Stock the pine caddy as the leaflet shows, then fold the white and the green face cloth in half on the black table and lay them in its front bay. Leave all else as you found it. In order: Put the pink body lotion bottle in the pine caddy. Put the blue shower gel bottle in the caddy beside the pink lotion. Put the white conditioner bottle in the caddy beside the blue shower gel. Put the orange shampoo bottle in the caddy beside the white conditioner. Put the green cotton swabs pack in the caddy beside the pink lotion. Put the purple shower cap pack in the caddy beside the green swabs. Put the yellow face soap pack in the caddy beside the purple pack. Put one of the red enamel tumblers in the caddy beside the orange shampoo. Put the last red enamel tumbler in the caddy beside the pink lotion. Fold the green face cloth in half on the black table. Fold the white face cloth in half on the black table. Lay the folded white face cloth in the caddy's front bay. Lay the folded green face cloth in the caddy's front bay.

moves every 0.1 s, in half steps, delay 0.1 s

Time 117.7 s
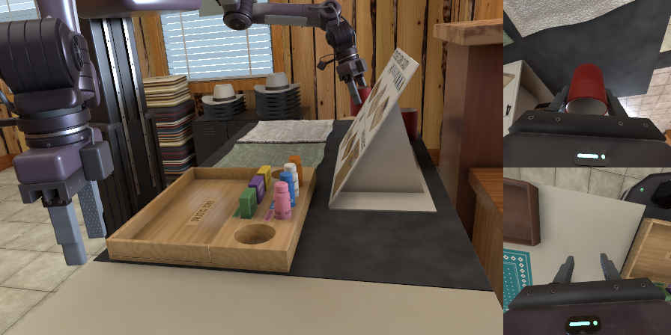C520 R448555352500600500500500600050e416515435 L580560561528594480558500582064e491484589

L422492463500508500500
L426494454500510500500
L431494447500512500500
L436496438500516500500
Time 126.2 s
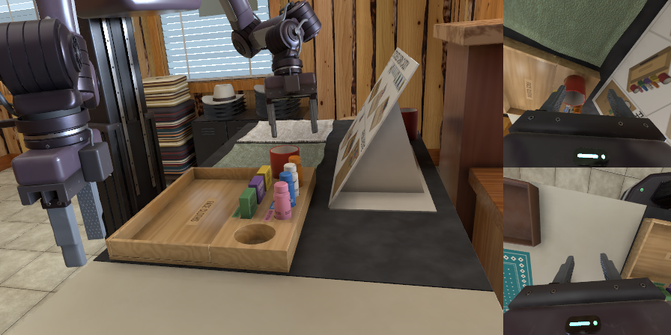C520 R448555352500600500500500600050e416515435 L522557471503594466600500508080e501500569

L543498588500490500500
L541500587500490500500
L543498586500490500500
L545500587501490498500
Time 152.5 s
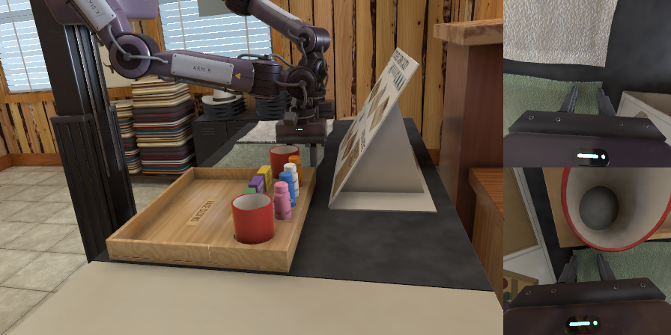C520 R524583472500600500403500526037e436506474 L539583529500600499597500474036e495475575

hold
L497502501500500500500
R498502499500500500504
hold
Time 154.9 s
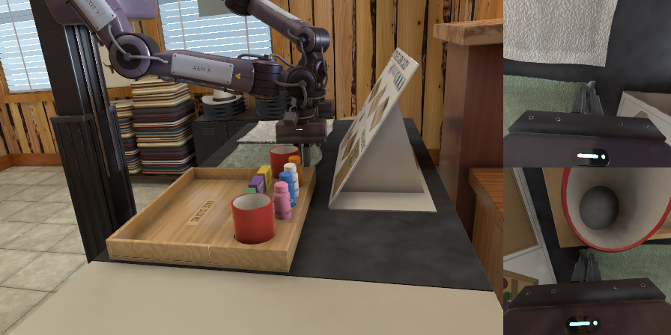C520 R524583472500600500403500526006e436506474 L539583529500600500597500474006e495475574

hold
hold
R498502499500500500490 L497504501500500500490
hold
hold
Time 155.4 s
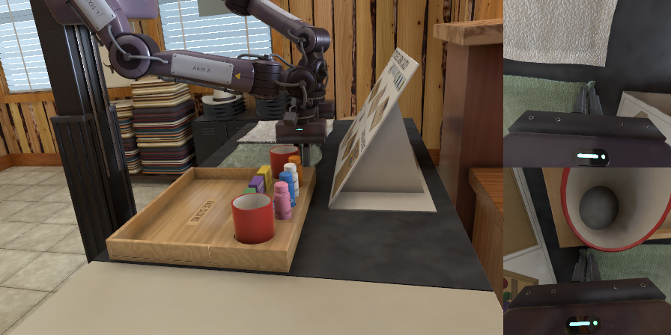C520 R524583472500600500403500526005e436506474 L539583529500600500597500474004e495475574

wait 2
R496494500 L497494503
R496484500 L495484502
R493478502 L492478503
R490472503499500497500 L490472505
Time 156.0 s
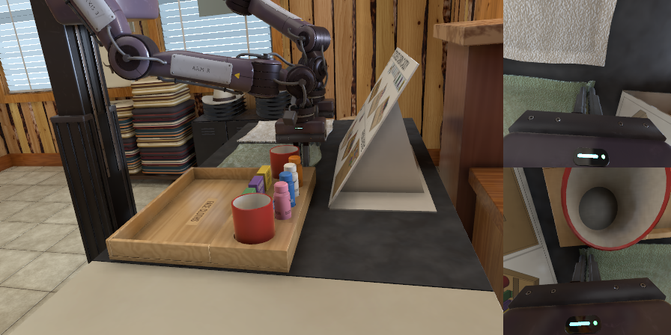C520 R524582472500600500403500526004e435507474 L539582529500600500597500474004e496474576

R488468504498500495500 L487468506500500496500
R483466504498500493500 L484466507497500490500e513480544
R481466505497500490500 L480464507497500490500e509480549
R478466506497500490500 L477464508497500490500
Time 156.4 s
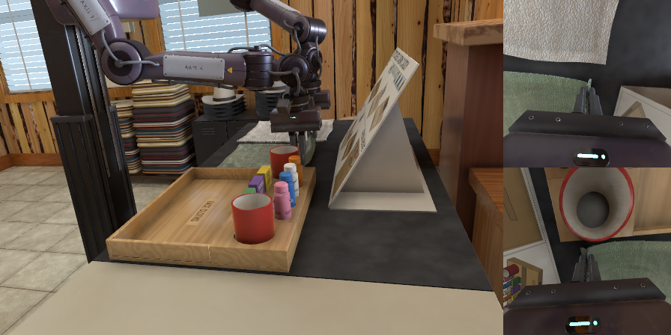C520 R521575473504600499404505526004e427510475 L537575530505600499596495474004e498470588

R476468508497500490500 L473468509497500490500
R471472508498500493500 L470472510497500492500
R467476508498500493500 L468474509498500493500
R466476510498500493500 L467476508498500493500
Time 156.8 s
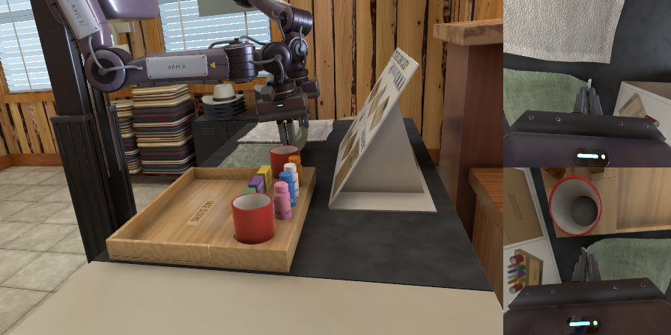C520 R516568475511599497404511526004e417513475 L531568532511599497596488474004e498468598

R464480509498500493500 L464480509498500493500
R464484509498500493500 L461484511498500493500
R461488511498500493500 L461488512498500493500
R461490511498500493500 L461490512498500493500
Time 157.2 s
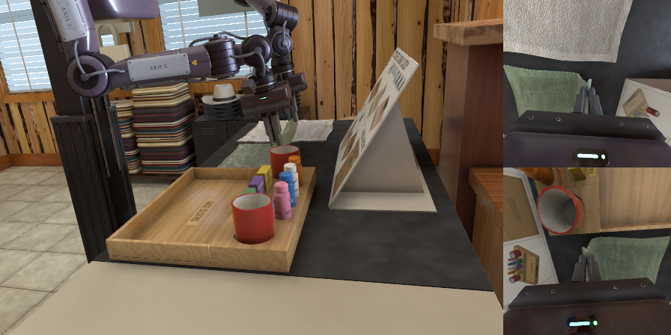C520 R509564477516599496405516526004e409515474 L524564534516599495595484474004e497467604

R460492510497500492500 L460492510498500493500
R460496510498500493500 L460496510498500493500
R460500510498500493500 L460500510498500493500e495498517
R461504512498498493500 L461504512498500493500
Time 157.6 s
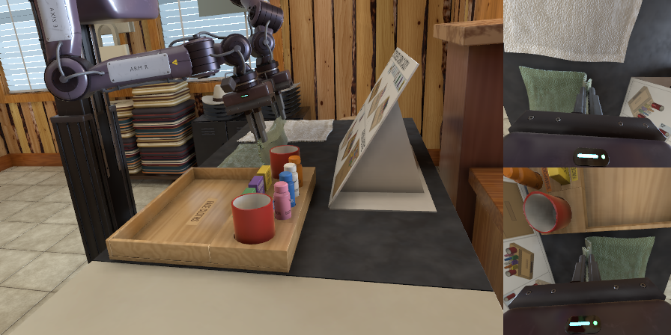C520 R500563479521598494406522526004e399515471 L516563536521598494594478474004e495467610

R461506511498500493500 L461506512498500493500
R461508511498500495500 L459508512498500495500
R461512511498500495500 L461510511498500493500
R464516509498500493500e467488470 L464516509498500493500
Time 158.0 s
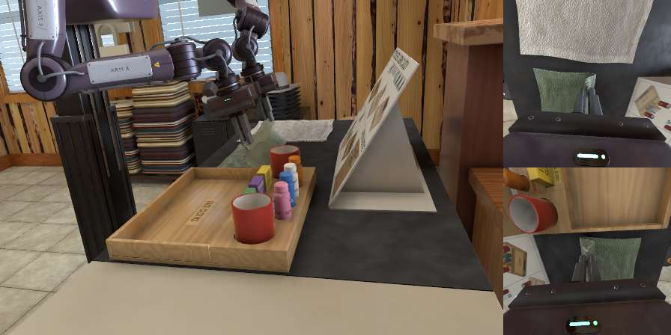C520 R492564482525596493407526525004e389514465 L507564539525596493593474475004e493468614

R465520508499500491500e469486469 L464520509498500493500
R467522508497500492500e476484463 L466520510498500493500
R469522507497500492500e486484460 L468522509497500492500
R473522509498500493500e492486460 L475522509497500490500
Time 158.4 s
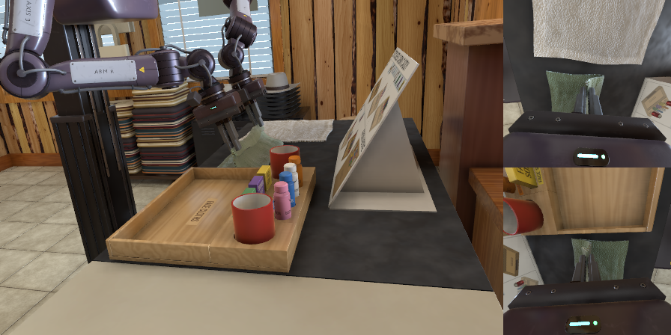C520 R483569484531595491409532524004e382509455 L498569541531595492591468475004e490471617

R477522508498500493500e494486465 L478522506498500493500
R481520505497500492500 L481520505498500493500
R481522503497500492500 L483520504497500490500
R484522502499500491500 L483522504497500490500
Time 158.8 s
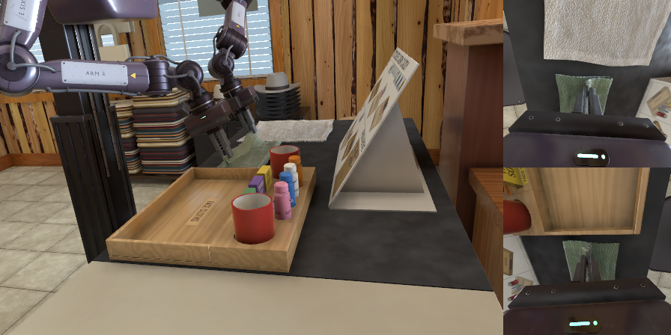C520 R479573485536593490410537524004e382507448 L495574543536593491590463476004e489473618

R488518504498500493500 L485518505498500493500
R490512505498500495500 L490512505498500495500
R495506502 L495506502
hold
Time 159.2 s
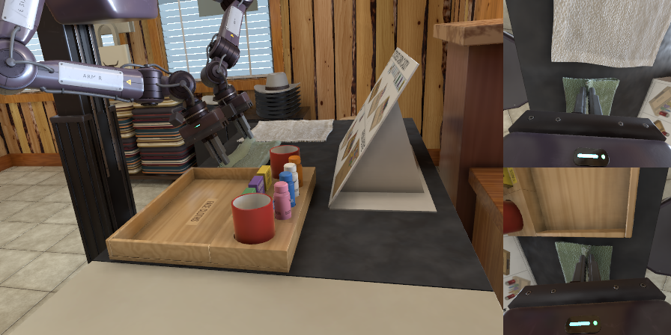C520 R477578486540591489412542523004e382505444 L492578544540591489588458477004e489473617

hold
hold
R497498501501500498500
hold
R498500499 L498498499
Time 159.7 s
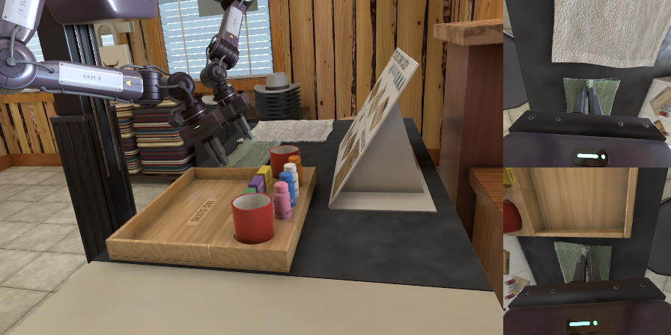C520 R476578486541591489412542523004e382505444 L492578544541591489588458477004e489473617

hold
hold
L498500499
hold
hold
R498498499500500500518 L498498499500500500518
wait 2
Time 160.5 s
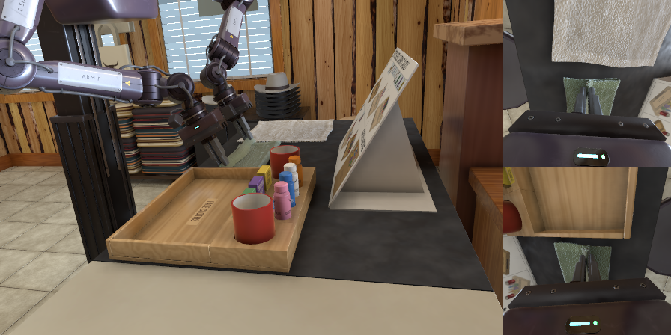C520 R476578486541591489412542523004e382505444 L492578543540591489588458477004e489474617

hold
hold
hold
R497498501500500500520 L498498499501500498520
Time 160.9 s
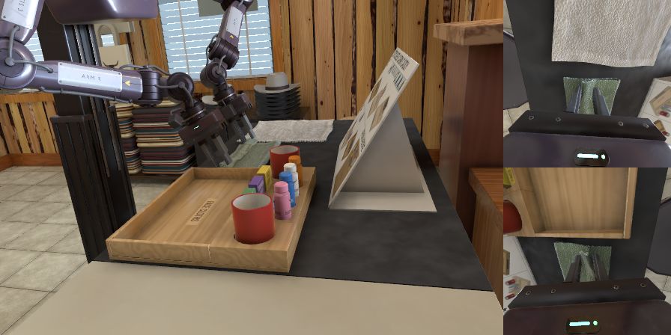C520 R476578486541591489412542524022e382505444 L492578543540591489588458477022e489474617

L497498501
R497496501500500500520 L496496500500500500520
R495492502 L496492500
R495488502 L495488502
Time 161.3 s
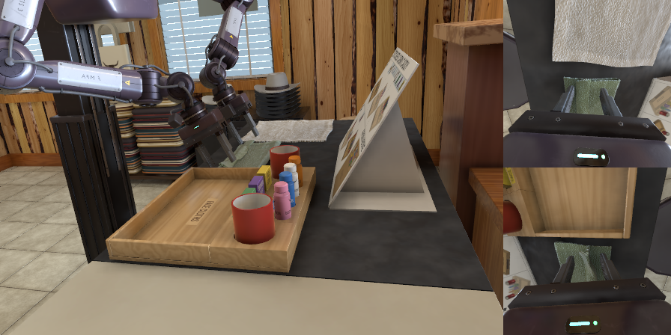C520 R476577486541591489412542524056e382505444 L491577543541591489588458477056e489474617

R496486500501500503500 L495486502501500503500
R496486500502500507500 L497486501502500507500
R497484501501500509500 L497484501503500510500
R499480502503500510500 L498480499503500510500
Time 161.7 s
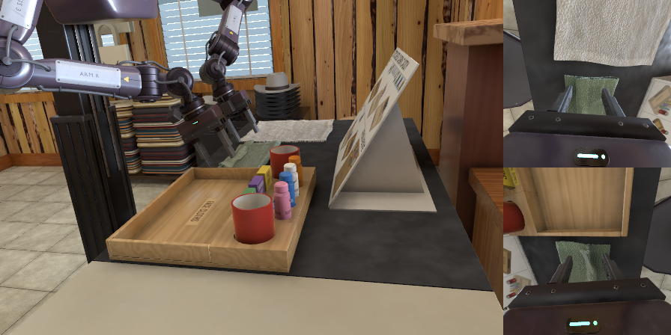C520 R475575486538592490411540524056e381505445 L491575544538592490589460476056e488474619

R499480502503500510500 L498480499503500510500
R497482501502500512497 L497484501502500512497
R501484498504500512500 L502486501504500512500
R503486497504500512500 L504486500506500513500
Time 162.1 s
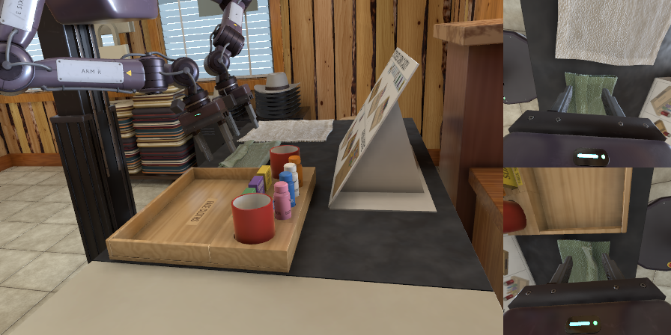C520 R476570487530595492408531524056e378508453 L491571544529595491592469475056e488474619

R508486497504500517500 L508486497506500517500
R512486496506500522491 L512486496506500522491
R514486497506500524500 L514484497506500524500
R514484497506500524497 L514484497506500524497
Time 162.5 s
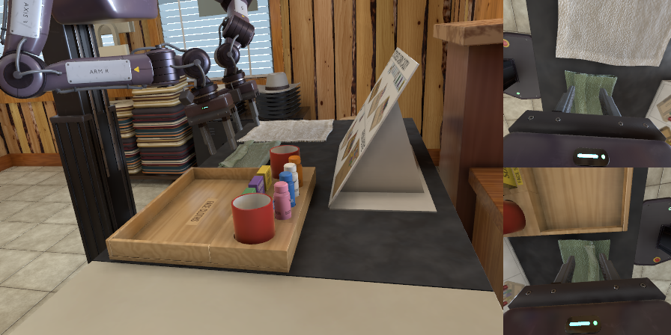C520 R478568486518598495405519525044e380511465 L493568543518598495595482474044e489473617

R510486497505500519500 L510486495505500519500
R505488498503500514500 L508488497505500515500
R503492497503500510500 L503492499503500510500
R501496498502500507500 L501494498502500505500
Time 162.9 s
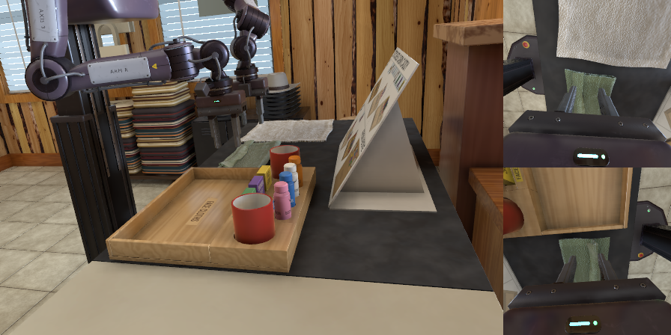C520 R480565485503600499403503526041e388514476 L496565543502600499596497474041e492472613

R500496500
hold
hold
hold
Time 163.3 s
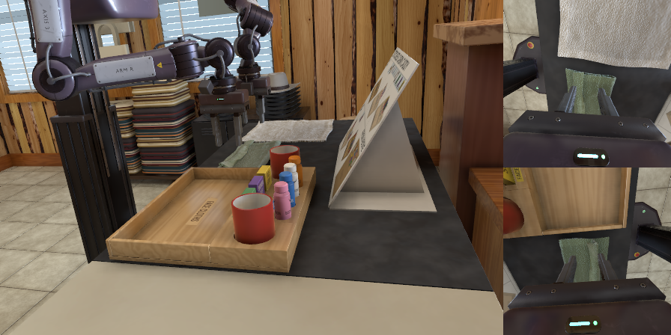C520 R481565485500600500403500525041e391515477 L496565542500600500597500474041e493471612

R498500499500504500500 L498500499500496500500
R500502500500508500500 L499500497500492500500
R499502502500512500500 L500502496500490500500
R501502503500516500503 L500502496500484500503
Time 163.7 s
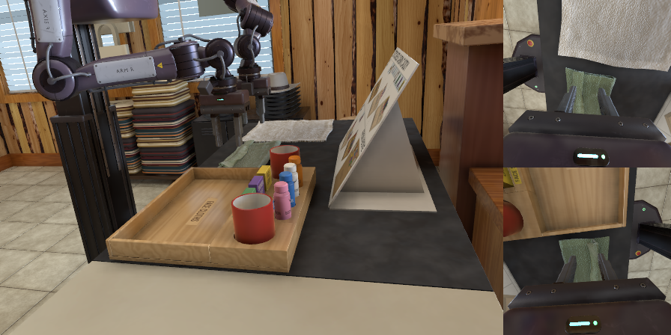C520 R481565485500600500404500530041e391515477 L496565542500600500597500478041e493472612

R501504503501520498500 L498504495500478500500
R503506503501524498506 L498506495500474500506
R502506505500530500500 L500506494500472500500
R505506504500534500503 L501506492500468500509e502504490
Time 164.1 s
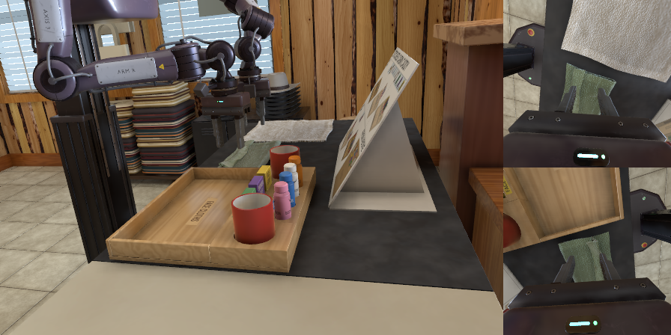C520 R482566486500600500411500545047e391515476 L496566541500600500600500495045e492473611

R505506504500534500500 L501506492500466500500
R504508506500532500500 L501506492501468498500
R502508505500532500500 L499506491501468498500
R502506505500534500505 L498506493500466500505
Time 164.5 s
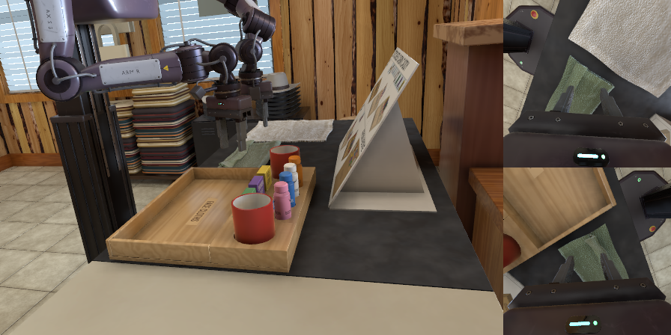C520 R483568487500600500426500567050e393515476 L497568539500600500598500520050e492475609

R503506503500534500500 L500506494500466500500
R505506504500532500503 L501508492500466500503
R504508506500532500500 L501508492500466500500
R504508506500534500503 L501506492498466499500
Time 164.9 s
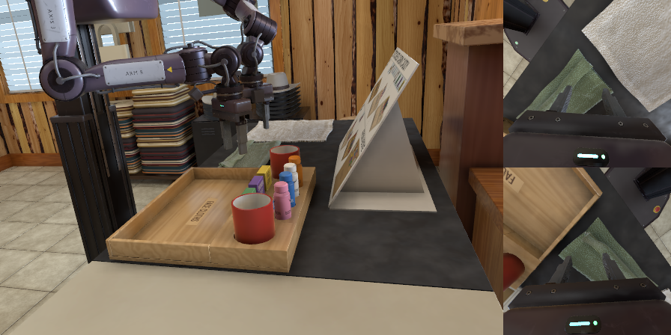C520 R484570488499600500448500585058e395515475 L498570537500600500588500548058e491478607

R505506504499534497500 L499506491498468499500
R504506506499532497500 L498506493500468500505
R502508505500532500500 L501506492500468500500
R503506503500534500505 L501508492500466500503
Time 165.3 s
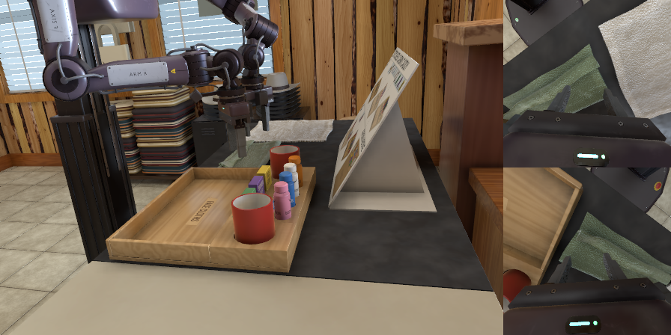C520 R486572490500600500468500595061e396515475 L498571536500600500575501567063e490480606

R505506504500534500500 L500508494500466500500
R504508506500534500503 L500506494500466500503
R504506506500532500500 L499506491500468500500
R504506506500532500500 L499506491501468498500e501504487
